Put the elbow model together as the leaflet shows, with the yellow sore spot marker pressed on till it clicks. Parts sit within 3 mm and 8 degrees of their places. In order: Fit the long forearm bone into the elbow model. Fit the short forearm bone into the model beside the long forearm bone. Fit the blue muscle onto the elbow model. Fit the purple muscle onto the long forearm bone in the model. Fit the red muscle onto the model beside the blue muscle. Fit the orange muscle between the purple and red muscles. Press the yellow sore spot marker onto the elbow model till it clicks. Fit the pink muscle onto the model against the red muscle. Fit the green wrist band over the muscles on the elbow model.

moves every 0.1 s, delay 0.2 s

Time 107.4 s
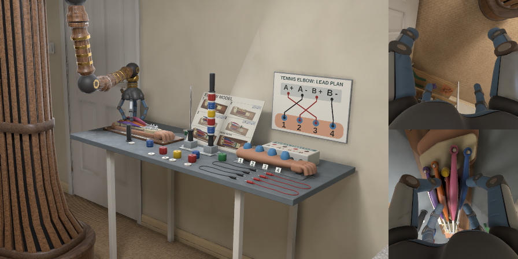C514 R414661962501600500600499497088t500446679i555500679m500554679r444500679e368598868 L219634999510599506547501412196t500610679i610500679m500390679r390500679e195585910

R503482499r501500500
R512474498504501498500
R526473496510501495500
R535478495513501493500
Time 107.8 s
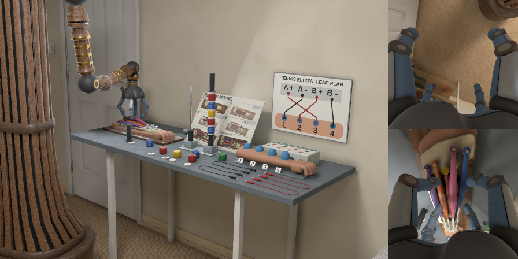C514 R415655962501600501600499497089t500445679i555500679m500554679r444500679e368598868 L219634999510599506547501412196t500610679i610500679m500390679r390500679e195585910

R538484494515502491500
R538488495515502489500
R536491495515502488500
R533493495515502487500
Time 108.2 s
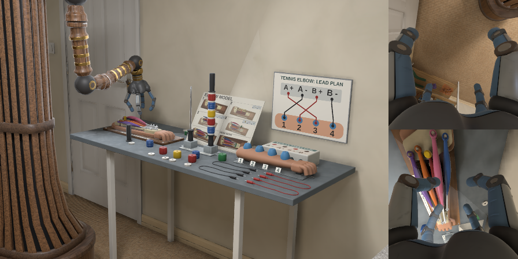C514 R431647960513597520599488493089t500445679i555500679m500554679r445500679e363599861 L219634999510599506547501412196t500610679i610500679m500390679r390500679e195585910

R531495495514502486500
R528497495514503487500
R524498496514503487500
R522500495511502489500
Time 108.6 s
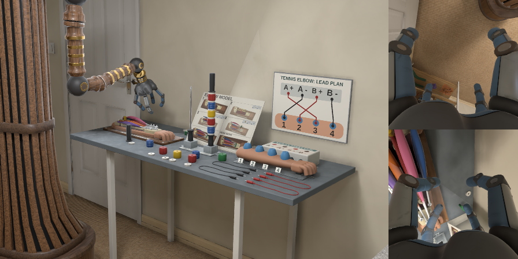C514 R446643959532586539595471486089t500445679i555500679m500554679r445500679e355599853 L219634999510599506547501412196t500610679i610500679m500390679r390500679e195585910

R520501496507502492500
R523502496504503495500
R527503495501503498500
R527503496497503501500
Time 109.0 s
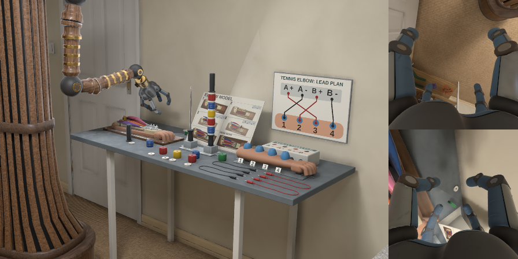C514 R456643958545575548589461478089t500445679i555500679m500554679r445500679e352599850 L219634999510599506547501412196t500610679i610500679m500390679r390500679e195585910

R523503497493502505500
R522504496490502508500
R523506494488502511500
R526507493487502513500
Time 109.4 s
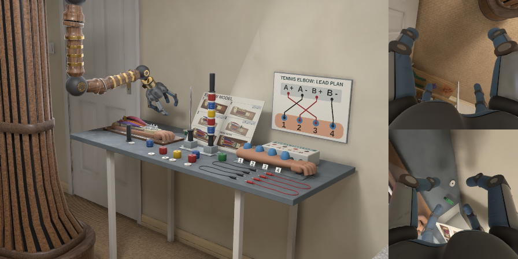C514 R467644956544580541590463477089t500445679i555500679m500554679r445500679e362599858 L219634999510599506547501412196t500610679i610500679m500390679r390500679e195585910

R528509493486503513500
R530511492486503514500
R532513491487503514500e553484531
R533514490488503514500
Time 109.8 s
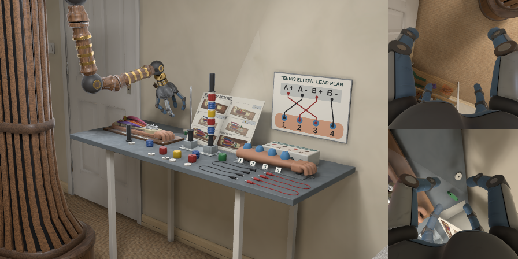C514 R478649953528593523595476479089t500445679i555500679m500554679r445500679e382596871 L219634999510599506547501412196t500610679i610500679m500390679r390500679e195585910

R534517488488503514500
R530518490491502513500
R524518492494502510500
R514513494496502505500
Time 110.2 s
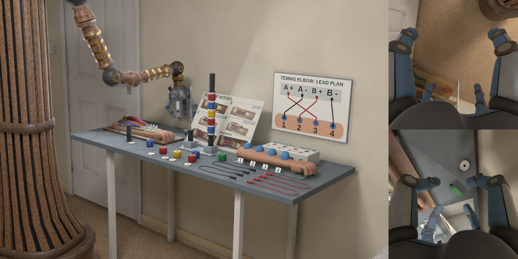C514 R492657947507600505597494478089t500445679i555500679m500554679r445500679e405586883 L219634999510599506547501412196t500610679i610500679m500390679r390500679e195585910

R505505496498501501500
R500500498
hold
hold
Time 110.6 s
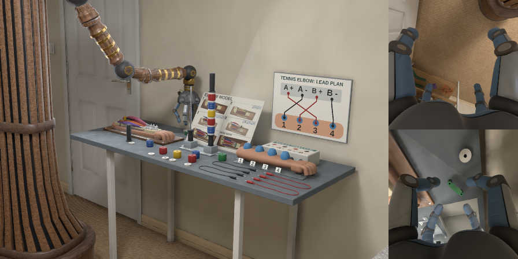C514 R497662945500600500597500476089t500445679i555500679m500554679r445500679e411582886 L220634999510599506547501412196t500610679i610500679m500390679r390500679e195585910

hold
hold
R499500500
R499499500
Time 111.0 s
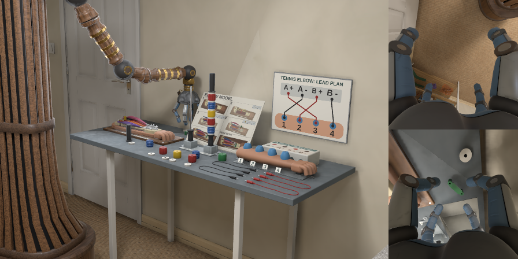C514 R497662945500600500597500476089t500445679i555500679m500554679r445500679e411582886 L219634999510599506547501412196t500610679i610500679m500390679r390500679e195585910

hold
hold
hold
R506511497
R511523495
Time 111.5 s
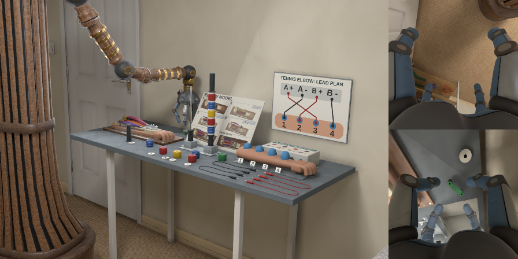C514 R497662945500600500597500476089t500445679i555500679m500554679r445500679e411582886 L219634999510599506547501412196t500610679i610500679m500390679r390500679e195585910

R508527496
R504525498
R500520499
R499514499
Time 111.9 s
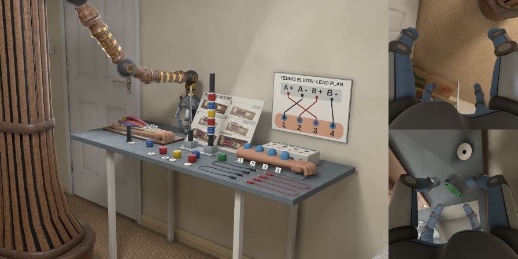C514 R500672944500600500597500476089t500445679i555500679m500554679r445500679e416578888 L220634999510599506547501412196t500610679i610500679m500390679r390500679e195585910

R499507499
hold
hold
hold
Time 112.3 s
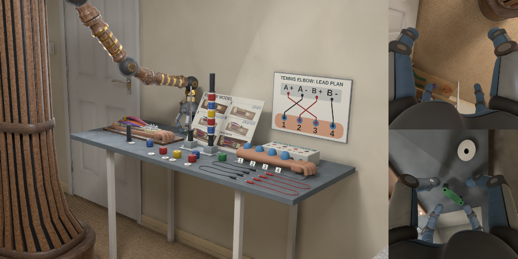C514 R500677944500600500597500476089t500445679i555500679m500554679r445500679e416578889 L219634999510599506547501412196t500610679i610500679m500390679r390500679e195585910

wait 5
Rt500505500i495500500m500495500r505500500
Rt500511500i489500500m500489500r511500500
Rt500512500i488500500m500488500r511500500
Rt500501500i498500500m500498500r502500500
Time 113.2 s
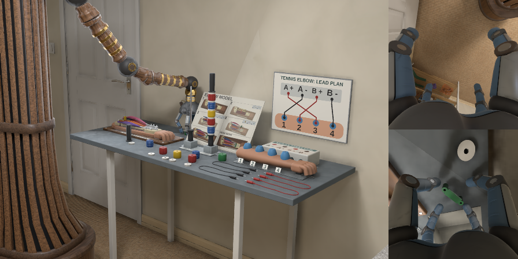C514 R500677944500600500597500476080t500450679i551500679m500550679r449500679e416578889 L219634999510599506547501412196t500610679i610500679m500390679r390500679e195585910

Rt500504499i493500498m500493498r507500498
Rt500509497i489500496m500487496r512500496
R499499499t500513496i483500495m500483494r517500495
Ri488500496r512500496
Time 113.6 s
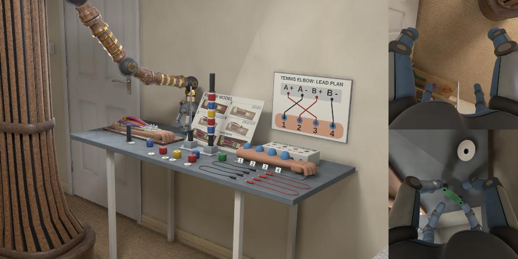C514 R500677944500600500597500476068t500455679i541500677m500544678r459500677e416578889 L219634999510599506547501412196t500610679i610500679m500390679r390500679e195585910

Rt500512496i493500498m500483495r507500498
hold
hold
Rm500483494
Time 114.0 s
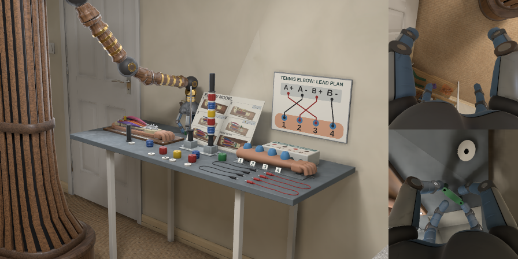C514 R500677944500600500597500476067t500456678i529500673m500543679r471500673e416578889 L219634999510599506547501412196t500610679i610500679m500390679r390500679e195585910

hold
R499493500500499500500
R499481502500498500500
R495473506500493501500
R490469512500487501500
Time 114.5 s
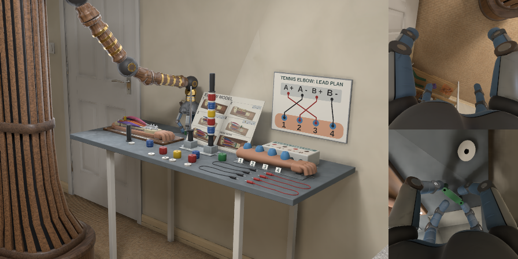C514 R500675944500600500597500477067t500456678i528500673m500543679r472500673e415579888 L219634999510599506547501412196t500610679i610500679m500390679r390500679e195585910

R485470511500483500500
R481473506500482500500
R477477498500482500500
R474480490500482501500
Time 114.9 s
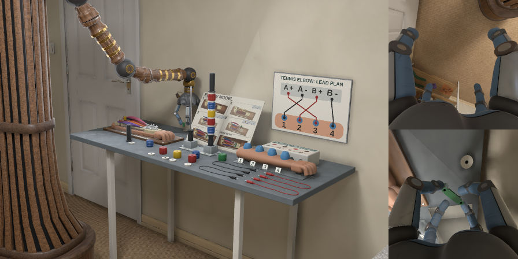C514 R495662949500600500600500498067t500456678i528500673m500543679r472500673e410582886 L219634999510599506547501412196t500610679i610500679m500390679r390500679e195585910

R470483484500481501500
R467484481500481501500
R463485479500482501500
R459486478499482501500
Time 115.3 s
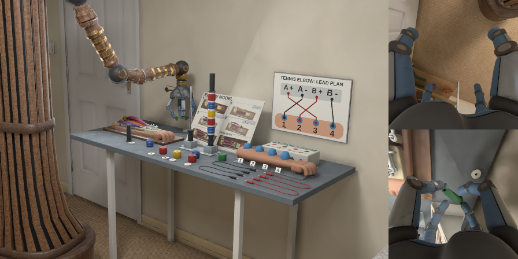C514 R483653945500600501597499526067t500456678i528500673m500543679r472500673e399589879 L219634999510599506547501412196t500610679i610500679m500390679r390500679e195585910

R456489477499481501500
R453493476499481501500
R452499476499482501500
R452504475500482501500
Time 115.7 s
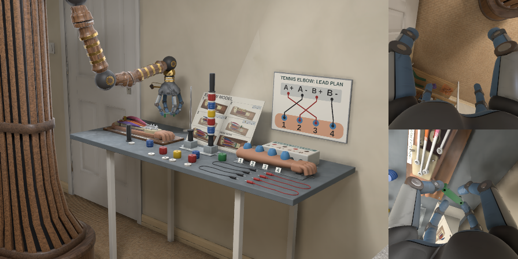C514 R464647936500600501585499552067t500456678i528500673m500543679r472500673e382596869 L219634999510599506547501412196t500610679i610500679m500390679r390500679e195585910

R459512478500484501500
R471522484499489500500
R484521491499494500500
R494510496
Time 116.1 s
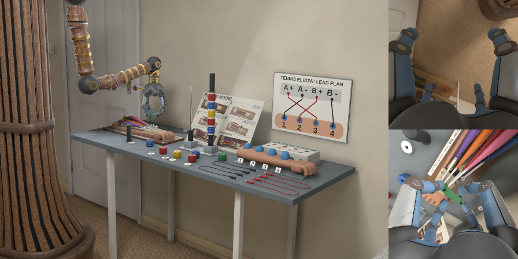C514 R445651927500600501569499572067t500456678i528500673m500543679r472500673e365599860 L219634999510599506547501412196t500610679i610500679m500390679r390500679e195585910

R499502498
R501500499500500501500
hold
hold
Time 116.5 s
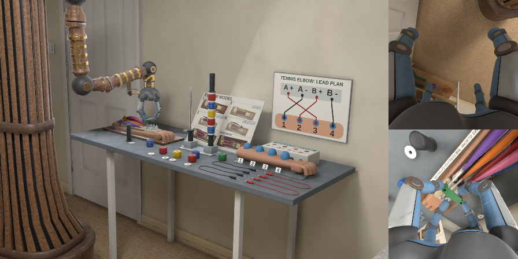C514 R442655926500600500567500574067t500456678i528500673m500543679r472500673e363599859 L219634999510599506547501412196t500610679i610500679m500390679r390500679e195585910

hold
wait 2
R501500498
hold
hold
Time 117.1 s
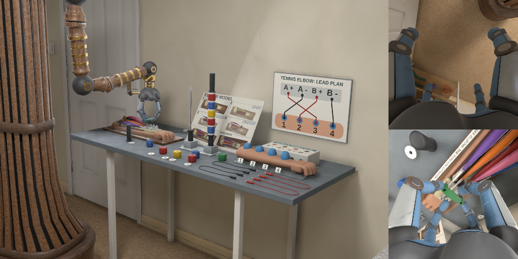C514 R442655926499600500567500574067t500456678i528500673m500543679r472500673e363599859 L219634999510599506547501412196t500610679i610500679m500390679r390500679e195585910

hold
R501502499500501500500
R501505499500502500500
R501509499
R501512499
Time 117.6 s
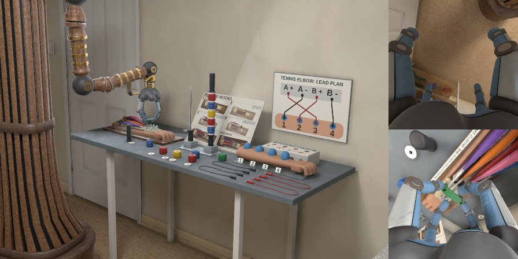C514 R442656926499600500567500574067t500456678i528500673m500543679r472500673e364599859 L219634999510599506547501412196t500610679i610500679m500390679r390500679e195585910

R500513499
R500512499
R500508499
hold
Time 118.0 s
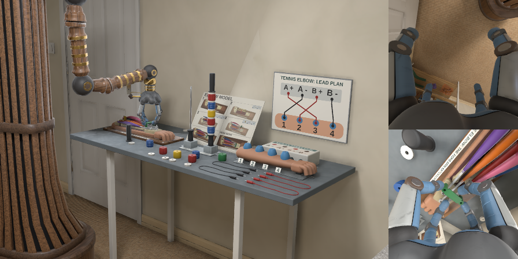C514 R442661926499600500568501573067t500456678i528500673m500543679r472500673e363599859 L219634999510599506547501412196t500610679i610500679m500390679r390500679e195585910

hold
hold
Rt500506498m499491497
Rt500499500m500499500
Ri501500500m500501500r499500500
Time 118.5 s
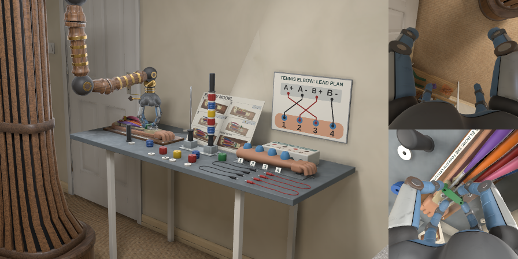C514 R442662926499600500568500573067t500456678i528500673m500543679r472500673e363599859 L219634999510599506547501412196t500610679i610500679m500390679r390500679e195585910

Rt500499500i502500500m500502500r498500500
Rt500498499i503500500r497500500
Rt500497500i504500501m500502500r496500501
Rm500502500
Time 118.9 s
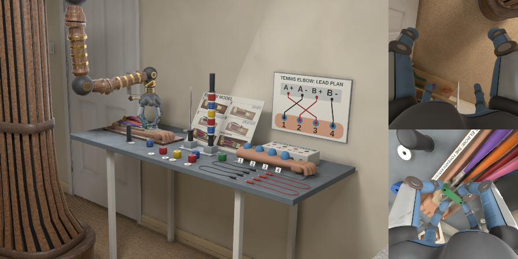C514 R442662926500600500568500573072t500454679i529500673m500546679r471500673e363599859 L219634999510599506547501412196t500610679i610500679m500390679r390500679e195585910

Ri510500503r490500503
R501493499t500501501i512500504r488500504
R501480500t500501500i512500504r488500504
R498469509i508500502
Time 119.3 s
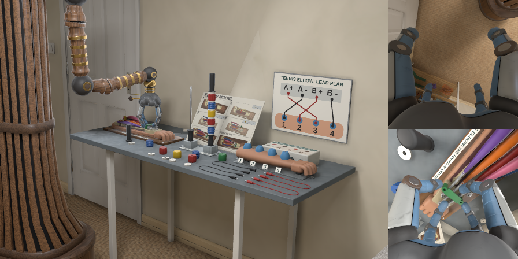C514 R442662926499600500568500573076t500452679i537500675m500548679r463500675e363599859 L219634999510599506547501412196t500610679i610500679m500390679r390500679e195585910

R494465524r496500501
R489469537r497500501
R485477544500500500500
R481484546501500500500i501500501
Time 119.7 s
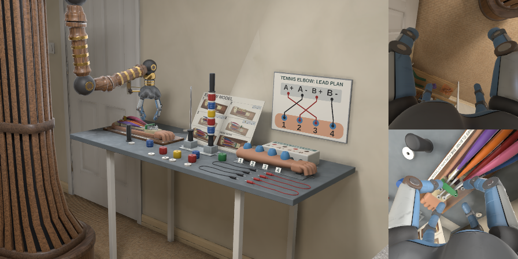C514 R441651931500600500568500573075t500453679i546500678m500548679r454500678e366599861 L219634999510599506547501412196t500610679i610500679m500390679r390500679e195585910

R478487547
R474490545502500500500
R470491542e512496516
R464492538503500500500e508497513
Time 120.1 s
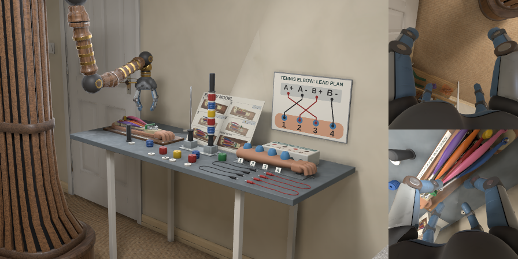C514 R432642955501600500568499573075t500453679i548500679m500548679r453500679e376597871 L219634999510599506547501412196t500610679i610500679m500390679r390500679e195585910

R460492533503500499500
R456492528504499499500
R453493523504499499500
R450494517505500499500
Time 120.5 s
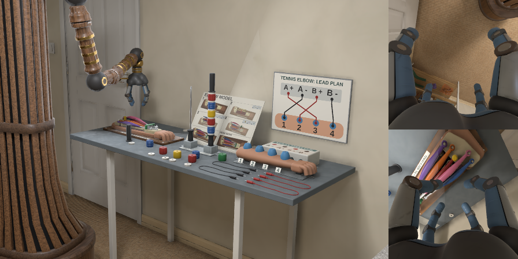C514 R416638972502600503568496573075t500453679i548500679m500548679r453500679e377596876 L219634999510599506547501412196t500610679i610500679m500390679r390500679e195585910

R448494513506500498500
R448494509506500498500
R447495504507500498500
R446497500508500497500
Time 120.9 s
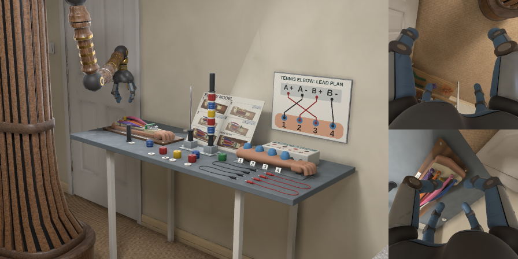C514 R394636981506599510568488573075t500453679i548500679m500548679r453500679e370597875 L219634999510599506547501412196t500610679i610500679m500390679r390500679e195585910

R446498496509500496500
R446498492510499496500
R447499487512499495500
R452501480513500494500
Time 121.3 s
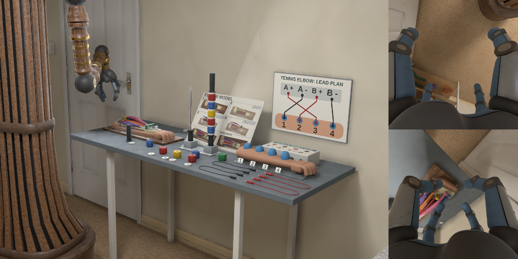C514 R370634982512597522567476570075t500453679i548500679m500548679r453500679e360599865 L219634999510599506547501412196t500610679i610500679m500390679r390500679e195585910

R460503473514500494500
R472503469514500494500
R491502464513500494500e475488434
R509501461511500495500e486485433
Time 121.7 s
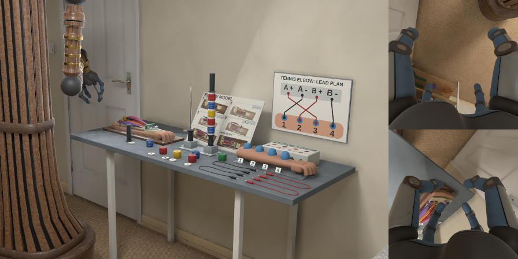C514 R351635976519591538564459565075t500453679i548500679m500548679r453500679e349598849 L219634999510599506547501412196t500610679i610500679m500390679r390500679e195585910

R526501461509500496500e493482438
R538501463507500496500
R544501466505500497500
R546500468504500498500
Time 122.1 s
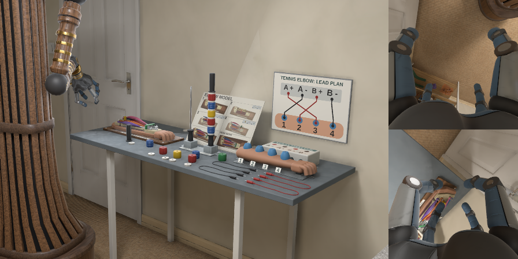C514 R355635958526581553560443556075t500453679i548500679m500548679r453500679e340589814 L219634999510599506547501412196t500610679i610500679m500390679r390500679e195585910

R546499470503500498500
R547499471503501498500
R548499472503501498500
R547499472503501498500
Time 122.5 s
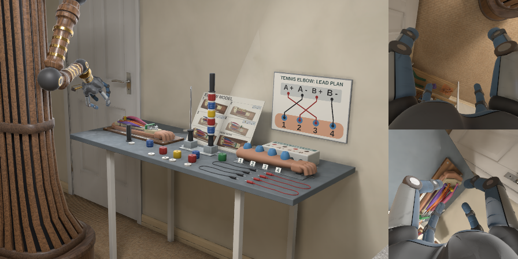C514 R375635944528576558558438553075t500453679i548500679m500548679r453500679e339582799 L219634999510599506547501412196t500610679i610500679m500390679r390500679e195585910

R542499475
R535500479501500499500e513491484
R521499488501500499500
R507500495
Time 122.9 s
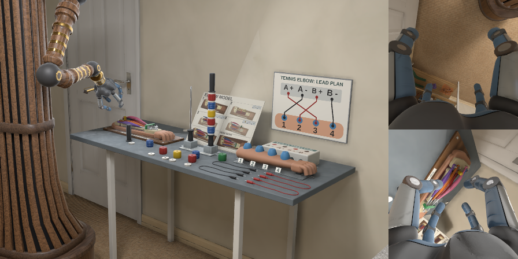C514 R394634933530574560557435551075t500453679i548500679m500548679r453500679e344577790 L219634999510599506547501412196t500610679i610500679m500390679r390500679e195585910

R501500499
hold
hold
hold
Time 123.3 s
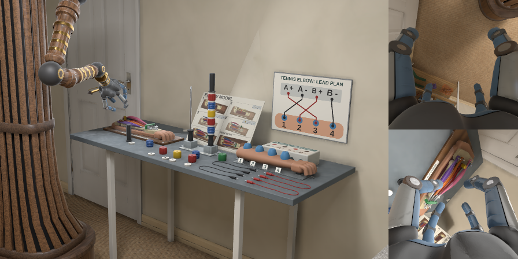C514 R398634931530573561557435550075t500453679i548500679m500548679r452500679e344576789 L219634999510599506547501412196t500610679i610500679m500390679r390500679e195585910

hold
hold
hold
hold
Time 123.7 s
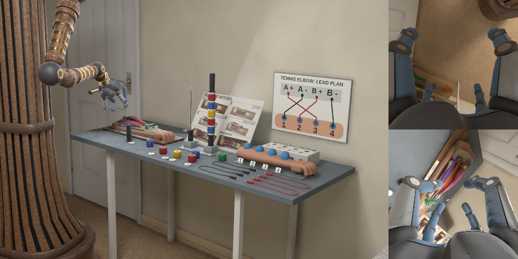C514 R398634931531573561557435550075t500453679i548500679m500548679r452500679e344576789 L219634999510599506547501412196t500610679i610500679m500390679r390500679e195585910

hold
hold
hold
hold
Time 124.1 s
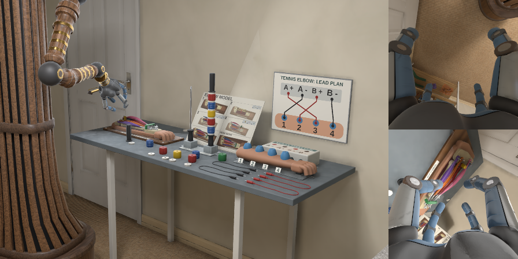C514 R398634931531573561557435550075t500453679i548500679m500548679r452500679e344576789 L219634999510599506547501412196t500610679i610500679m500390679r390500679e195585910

done
